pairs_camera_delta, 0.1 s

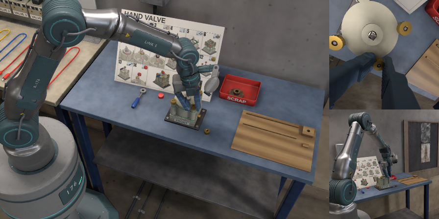R 113 -12 1278, 21 66 72, 98 -10 -19, 19. Base. Camera 1055, -1 -67 -75

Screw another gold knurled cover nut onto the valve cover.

position x=+1 y=+4 z=-1 rotation rx=-0.4 ry=+14.0 rz=+15.0 grip=-19 | base forward=+0 left=+0 turn_left=+0.0
